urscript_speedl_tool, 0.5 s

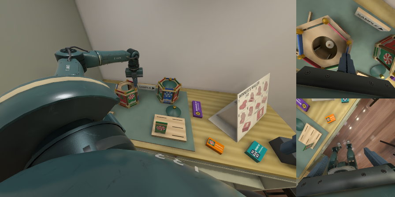R 307 196 25, 0 100 0, 67 0 -74, 110. L -91 424 589, -1 100 0, 100 0 6, 2. Base. Head 48 44. Camera 593, 0 69 72, 100 0 0

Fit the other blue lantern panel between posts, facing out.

speedl(in_tool([0.000, 0.000, 0.000, 0.00, 0.00, 0.00]), a=5) # right
rq_move(0) # right
speedl(in_tool([0.000, 0.000, 0.018, 0.00, 0.00, 0.00]), a=5) # left
rq_move(255) # left
set_base([0.000, 0.000, 0.000])
set_head([0.00, 0.00])
